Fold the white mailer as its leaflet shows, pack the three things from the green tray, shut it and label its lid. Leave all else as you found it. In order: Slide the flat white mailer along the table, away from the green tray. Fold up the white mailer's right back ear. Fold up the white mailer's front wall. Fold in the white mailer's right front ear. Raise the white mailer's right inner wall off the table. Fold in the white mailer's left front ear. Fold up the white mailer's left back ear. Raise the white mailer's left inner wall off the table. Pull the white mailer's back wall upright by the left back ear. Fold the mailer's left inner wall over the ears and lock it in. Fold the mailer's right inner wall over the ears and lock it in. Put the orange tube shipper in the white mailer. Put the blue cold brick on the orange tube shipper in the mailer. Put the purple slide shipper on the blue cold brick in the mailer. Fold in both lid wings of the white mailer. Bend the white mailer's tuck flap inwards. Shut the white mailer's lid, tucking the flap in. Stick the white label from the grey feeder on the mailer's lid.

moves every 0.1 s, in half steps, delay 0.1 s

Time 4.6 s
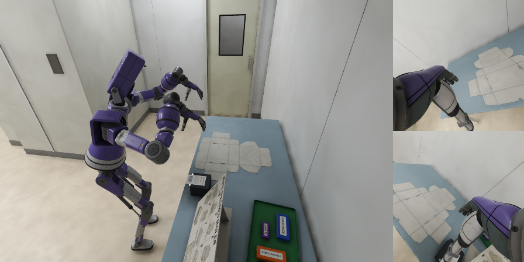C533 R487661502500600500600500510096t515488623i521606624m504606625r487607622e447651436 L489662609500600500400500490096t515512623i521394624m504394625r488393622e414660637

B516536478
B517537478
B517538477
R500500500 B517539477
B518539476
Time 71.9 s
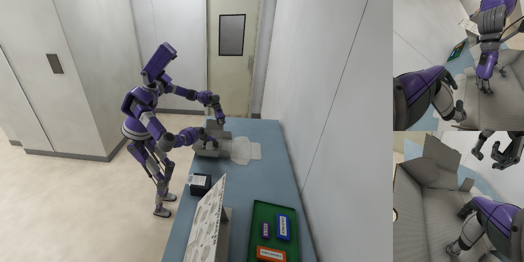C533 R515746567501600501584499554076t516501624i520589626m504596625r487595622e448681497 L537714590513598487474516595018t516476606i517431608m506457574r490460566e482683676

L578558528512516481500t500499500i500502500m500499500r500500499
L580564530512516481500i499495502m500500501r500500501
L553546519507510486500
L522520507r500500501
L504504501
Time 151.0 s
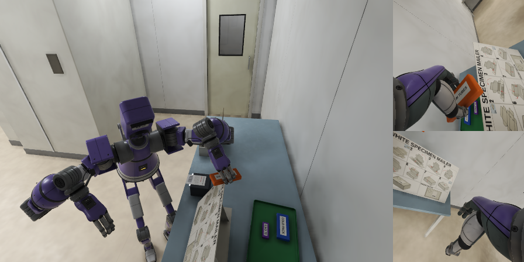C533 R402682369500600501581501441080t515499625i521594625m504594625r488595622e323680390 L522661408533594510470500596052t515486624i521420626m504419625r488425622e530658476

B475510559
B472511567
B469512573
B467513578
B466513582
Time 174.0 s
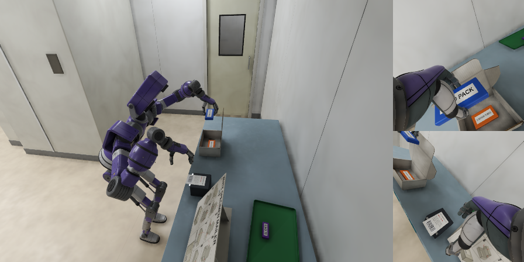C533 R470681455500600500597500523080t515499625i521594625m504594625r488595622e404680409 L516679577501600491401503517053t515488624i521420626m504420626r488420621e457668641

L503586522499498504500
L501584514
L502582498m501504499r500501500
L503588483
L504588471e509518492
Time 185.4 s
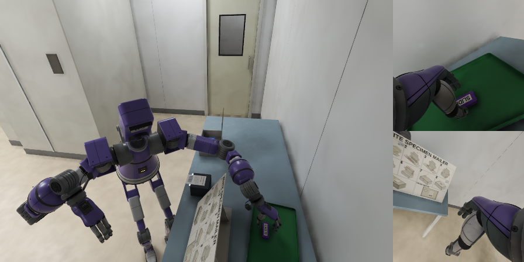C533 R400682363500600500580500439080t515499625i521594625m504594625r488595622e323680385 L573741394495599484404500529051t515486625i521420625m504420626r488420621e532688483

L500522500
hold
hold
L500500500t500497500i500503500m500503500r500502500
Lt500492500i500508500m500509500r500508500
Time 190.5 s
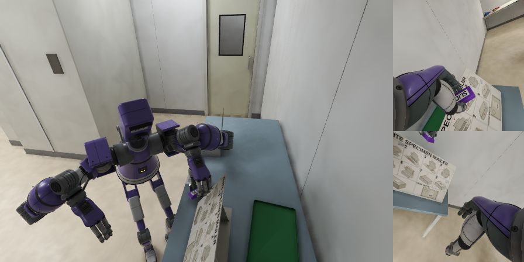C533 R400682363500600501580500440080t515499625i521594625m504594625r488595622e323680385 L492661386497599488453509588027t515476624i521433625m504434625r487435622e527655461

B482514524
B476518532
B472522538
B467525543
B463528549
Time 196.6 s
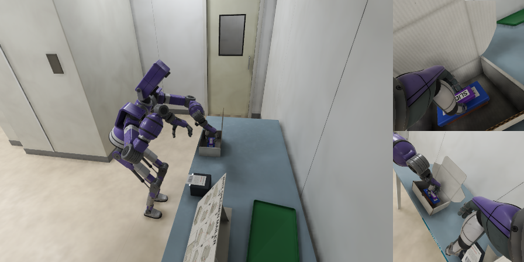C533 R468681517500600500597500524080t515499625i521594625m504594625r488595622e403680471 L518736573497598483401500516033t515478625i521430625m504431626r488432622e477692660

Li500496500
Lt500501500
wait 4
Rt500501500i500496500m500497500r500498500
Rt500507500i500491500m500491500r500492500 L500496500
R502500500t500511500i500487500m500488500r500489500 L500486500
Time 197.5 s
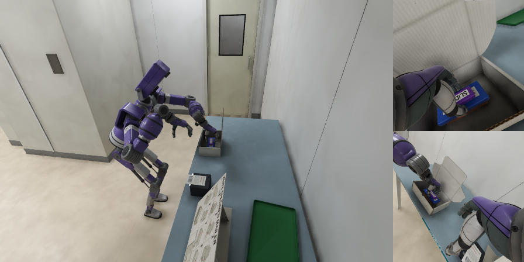C533 R468681517500600500597500524077t515500625i521592625m504592625r488594622e403680471 L518736573497598483401500516043t515483625i521424625m504424625r488423622e477692660

R512500500504504499500t500510500i500487500m500488500r500488500 L500452500
R522502500506506501500t500510500i500488500m500488500r500488500 L498420500t500496500i500502500m500503500r500503500
R535502499510510500500t499509500i500488500m500488500r500488500 L498400500t500494500i500505500m500505500r500505500
R547504499512512500500t499509500i500495500m500495500r500493500 L497398505t500494500m500505500r500505500e510446500
R558504497516516499500t500510500i500496500m500495500r500495500 L496410521500498500500t500499500i500501500m500501500r500504500e505448513
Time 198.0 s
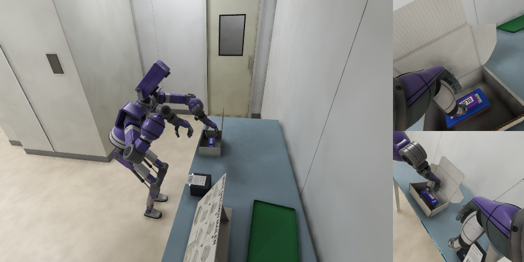C533 R472682517499600504598500520044t515514625i521573625m504574625r488576622e406681472 L518722573498598483401500516038t515480625i521427625m504427626r488426622e479686660

R567504497518518499500t500502499i500498500m500498500r500497500 L496426544500496500500t500495499i500502500m500502499
R577506497520522498500t501505498i500494499m500495499 L497436568500494502500t500499500m500502500
R583506498522524498500t500501500i501500500m501500500 L500440584500494502500t500498500i500501500m500501500
R589508497524526497500t500505500i500499500m500499500 L505444589500494500500t500494499i500503500m500502500
R593508496526528497500t500499501i500502501m500501501 L511448586498494500500t499500500i500501500m499500500
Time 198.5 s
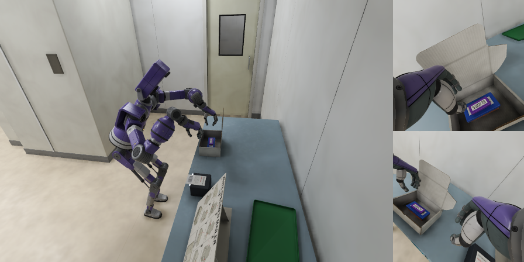C533 R493683517503597524600497500030t515523624i521568625m504569625r488570622e419686477 L517701589498598483401500512029t516475624i521430625m504431625r488430622e475674673

R595508498526528499500t500501500i500499500m500499500 L520450582490494502500m499500500e466480568
R597508497526528499500i500501500m500501500 L530450580482494501500m500499500
R595508498526528497500m499500500 L540454580474494503500t500502500
R591508497526526497500m500501500 L546460581470494504500
R559504499516518497500 L552474578472494501500
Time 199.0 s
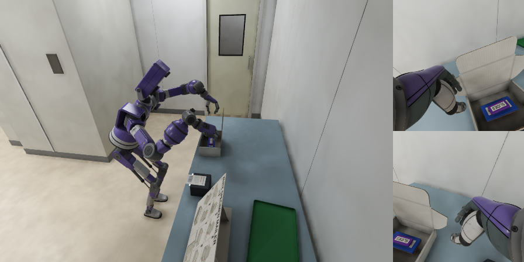C533 R518685517511589544597500475030t515524624i521569625m504570625r488570622e432689486 L524688609498595468400500507030t515475624i521431625m504430625r488430622e466672689

R522502500 L555488573476494501500
L564496567480494500500
Rm500499500 L568500558484496499500
L545504534490498500500
L519504513
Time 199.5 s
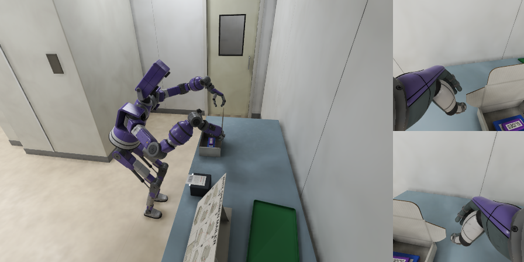C533 R523685517515587547595500470030t515524624i521569625m504569625r488570622e433689487 L540685626499587451400500502030t515476624i521431625m504430625r488430622e462675693

hold
hold
hold
L500500500
R500498500
hold
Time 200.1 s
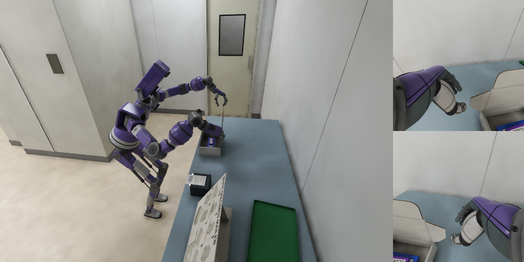C533 R523685517515587547595500470030t515524624i521569625m504569625r488570622e433689487 L541685626499587450400500502030t515476624i521431625m504430625r488430622e462675693

hold
hold
R513524514515502495500 L509524482486498501500
R526546528529504490500 L516548466472496501500e493530503
R529560535529506490500 L518562458469496500500e494536501
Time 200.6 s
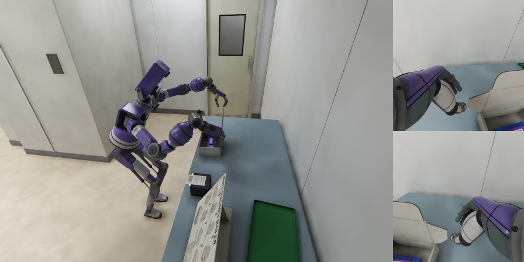C533 R525689520518581555595500469030t515524624i521569625m504569625r488570622e433694488 L542690622499582442400500501030t515476624i521431625m504430625r488430622e462678693

R525554534523506493500 L515554460475496499500
R519550535513502495500 L506548460
R517548535 L504546458494498501500
R513544536 L503542461
R511538535 L499540465
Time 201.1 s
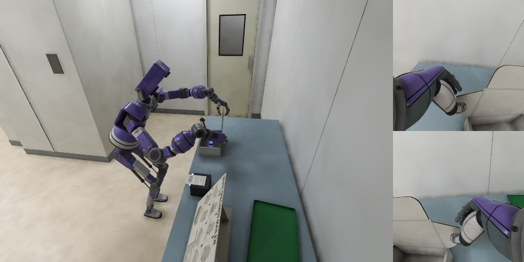C533 R531702529522574563594500467030t515524624i521569625m504569625r488570622e432703493 L545702612500574433400500499030t515476624i521431625m504430625r488430622e463685690

R506522521 L498524478
R502510508
hold
Rt500502500i500497500m500497500r500497500 Lt500498500i500502500m500503500r500503500
Rt500504500i500495500m500495500r500495500 Lt500496500i500504500m500505500r500506500
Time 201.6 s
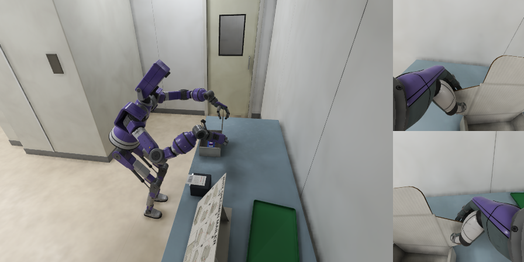C533 R532705532522574563594500467029t515525624i521569625m504568625r488570622e432705494 L544705609501574433400500499029t515475624i521432625m504431625r488431622e463687689

Ri500495500m500495500r500494500 Lt500496500i500504500m500505500
Rt500504500i500495500m500495500r500494500 Lt500496500i500505500m500505500r500506500
Rt500504500i500495500m500495500r500494500 Lt500496500i500505500m500505500r500506500
Ri500495500m500495500r500494500 Li500505500m500505500r500506500
Rt499503500i500495500m500495500r500494500 Lt500497500i500505500m500505500r500506500
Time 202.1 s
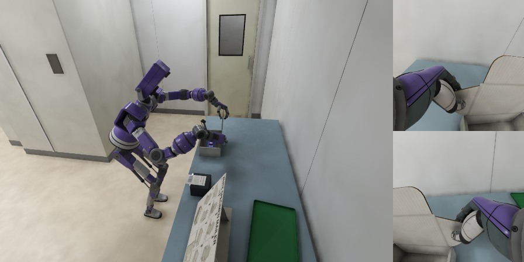C533 R532705532522574563594500467014t516531624i521560625m504560625r488560622e432705494 L544705609501574433400500499015t515469624i521439625m504439625r488441622e463687689

Rt499504500i500495500m500495500r500494500 Lt500496500i500505500m500505500r500506500
Rt500504500i500495500m500495500r500494500 Lt500496500i500505500m500505500r500506500
Rt500504500i500494500m500495500r500495500 Lt500496500i500505500m500505500r500505499
Rt500504500i500494500m500495500r500499499 Lt500496500i500505500m500505500r500501499
Rt501505498i500497498m500499499r500498499 Lt500497499i500502499m500501499r500502499
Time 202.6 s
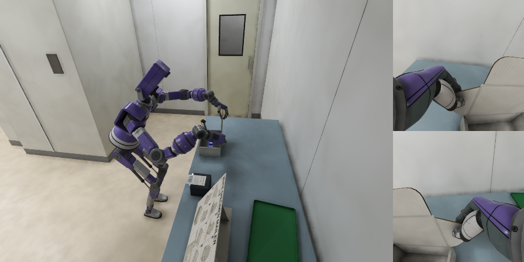C533 R532705532522574563594500467003t515535625i521553626m504553626r487553622e432705494 L544705609501574433400500499004t515466624i521446626m504446625r488447622e463687689

Rt501511496i499495497m500499498r500497499 Lt501491497i500504498m500501499
Rt502516494i499494496m500497497r500497499 Lt501486495i499506497m500502498
R498498500500504500500t501514495r501496498 L498500500500498500500t501485494i499506497m500503498r501503499
R490498502500516500500t501514495i500493497m500496498 L490500502500484500500t501485495i499507497m501505498r501504498
R481498506502530500500e480510490 L482500501498470500500
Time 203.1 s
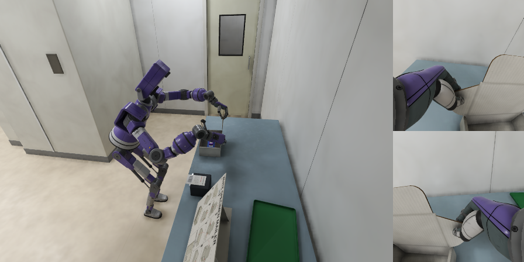C533 R531705532525574562593500463000t515538623i520551624m504552624r488553622e432706494 L544705609503574433400500495000t515462623i520449624m504447624r488447622e463687690

R475500509504536499500r500497499 L474500501498464498500
R474500511504538497500 L471500498496464499500m500504498r500503499
R475500517504536497500 L470500492496462499500
R476500523506536497500 L471502485494462499500
R479500529507536497500 L471502479494464499500e511514482
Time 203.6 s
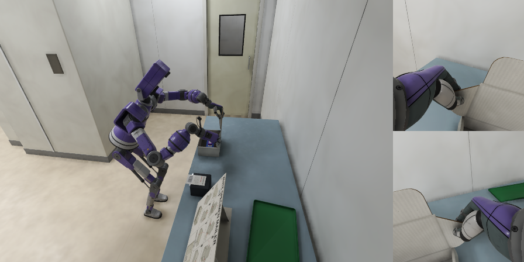C533 R525705535545572553576499435000t514538623i521551624m504552624r487553622e428711494 L538705609526572436407501463000t515461623i520448624m504448625r487447622e461690691

R482500532506534497500t502510497i499495498m500497499 L473502475493466497500t502490497i500506498m500503499e516512477
R486500533505530495500t500503499i500497499m500499500r500501500 L474502472493470497500t501497499i500503499m500501500r500500499e520518468
R488502533505526495500t499499500i500499499m500501500r500503501 L476502472493474497500t500501500i500501499m500499500r500498501e520522466
R487502529503520495500t499498500i500499499m500502500r500504501 L479502476494480499500t499502500i500500499m500498500r500496501
R488502523504514497500t499498500i500500499m500503500r500504500 L480502481496486499500t499502500i500500499m500497500r500496501
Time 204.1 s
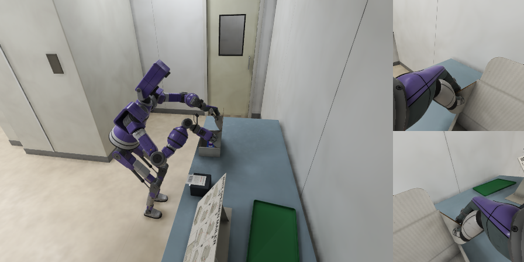C533 R522705541561567541556500417002t515537624i521555625m504552624r487554622e430716502 L532705604545567441420500440002t515463624i520445625m504447625r488447622e465693685

R490502520504512497500t500497500i500500499m500504500r500504500 L483504485498488498500t499503500i500500499m500497500r500496500
R490502520502510498500t500498500 L482502483497490496500
R492502522500508498500t500492501i500507500m500510501r500510500 L486502480498492498500t500508500i500494499m500490500r500491500
R497502525500508500500i500509499m500510501r500510500 L487502476500492500500i501491500m500490501r500490500
R499500529500508500500i500509499 L488502472500492502500i501492500
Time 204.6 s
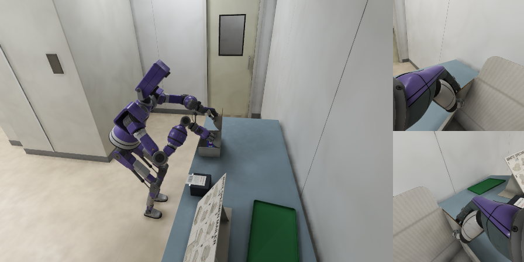C533 R520705544566565536548500412016t514531624i521562625m504561624r487562622e432718505 L529705601551565444426500433015t514468624i520437625m504439625r488439622e466696681

R502500532500506500500t501499500m500502500r500502500 L490502469500494502500
R505500534t501496500i500504500m500504501r500504500e518496521 L494502469t500504501i501497499m500496500r500496500
R506502531m500504500 L496502468i501499499
R505500524498496502500t500493500i500504500m500507500r500507500 L497500474502506502500t500507500i501496499m500493499r500494500
R502498508499490504500 L498498490502510502500m500495500r500495500
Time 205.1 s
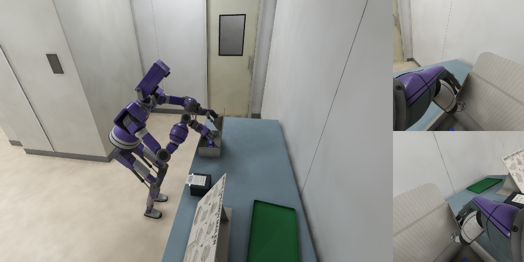C533 R520705552568565534545500411034t515524624i521577625m504570625r487571622e436718512 L527705594553566446429500430034t514476624i521423625m504430625r488430622e470698672

R490486482500482508500i501499500r500503500 L496486519503516506500i501501500
R481478455498476511500t500496500i501499500m500504500r500503500 L495476550506524509500t501504500i500502500m500496500r500496500e475466570
R483480434496470509500t500494500i501502500m500506500r500505500 L505480566508530509500t501506500i500499500m500494500r500495500e460458589
R491490424496466509500t500496500i500501500m500503500r500503500 L516492574505534507500t500504500i500499500m500496500r500497500
R503502422497464507500t500493500i500505500m500507500r500507500 L528502572503536506500t500508500i500494500m500493500r500493500
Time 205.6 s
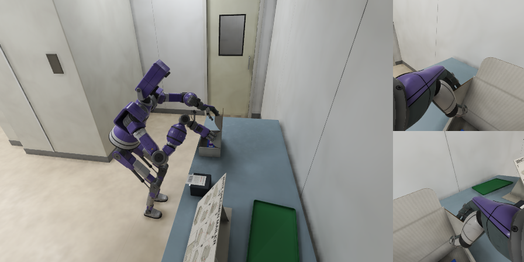C533 R517701540554571546563502422047t515517624i521579625m504577625r487578622e430714499 L528702606537571440415498447046t515483624i522421625m504422625r488422622e463691688

R513508422498462502500t500494500r500506500 L538506570503538504500m500494500r500494500
R528518433502464500500 L548516556498538500500
R541526447506466497500 L556528538496536499500
R553534469507468495500r500501500 L560534515491532498500
R557538489507472495500 L557536491491528496500
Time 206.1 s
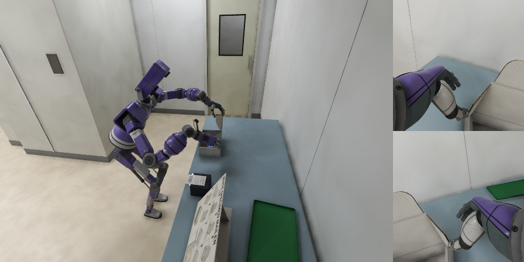C533 R523705526538570560583503444057t515511624i521583625m504583625r487583622e422711491 L538706618516570431403497474058t515489624i522416625m504417625r487417622e455687698

R549532513507480495500 L545532471491520496500
R540522527507486495500 L532522463491514498500e526514468
R523510522506492497500 L515510473494508499500
hold
hold
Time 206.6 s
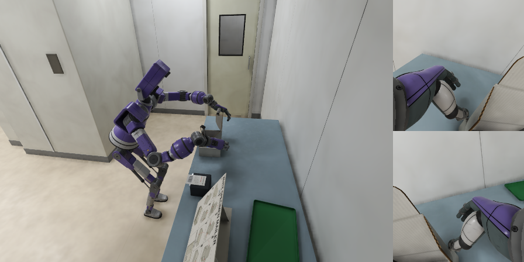C533 R532711529531565570590503457057t515511624i521583625m504583625r487584622e428712495 L546711611507565424401498489058t515489624i522416625m504417625r487417622e460691692

R500500500
R500500502500500500500 L498502498
R497500517504494497500 L487502484496504499500
R492500532507488495500 L475500468491510498500
R492502540507484497500 L474500458491514498500
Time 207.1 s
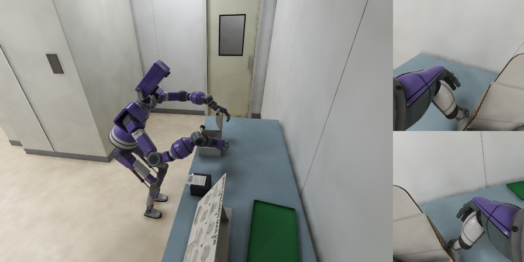C533 R532711532530563571591502460057t515511624i521583625m504583625r487584622e427712496 L544711609506563423400498490058t515489624i522416625m504417625r487417622e459691692

R496502542507482497500t501502500i500497500m500498500r500497500 L479502457492516500500t500498500i499503500m500503500r500502500
R500502543509482496500t501506500i500496500 L487502456488518500500t501495500m500501500
R504502542512484498500t502515499i499492500m501496500r500494500 L492502457486518501500t502489500i500507501m500503500r500506500
R505502538512486498500t503525496i499487499m501493499r500494500 L495502462488514500500t502479497i500512499m500506499r500506500
R507502533512488498500t504535490i499480496m500488497r500494500 L496502468490510502500t504469492i500519497m500510498r500505500
